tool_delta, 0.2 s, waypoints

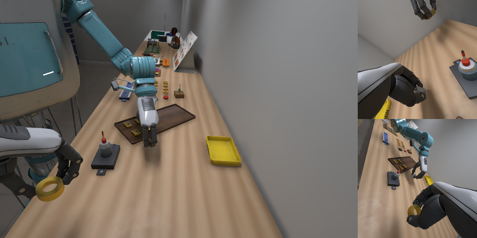R -198 267 191, 0 100 0, 69 0 73, 30, tips 16 24 124, 21 67 125, 4 70 126. L -68 355 422, 0 100 1, -40 -1 92, 12, tips 16 -33 124, 21 -60 125, 4 -60 125. Base. Camera 423, 5 53 84, 100 -9 0

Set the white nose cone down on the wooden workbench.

R500500500500500500485t501512498i500495499m500493498 L500500532500500500488t501489497i499507498m500504498 B500500500
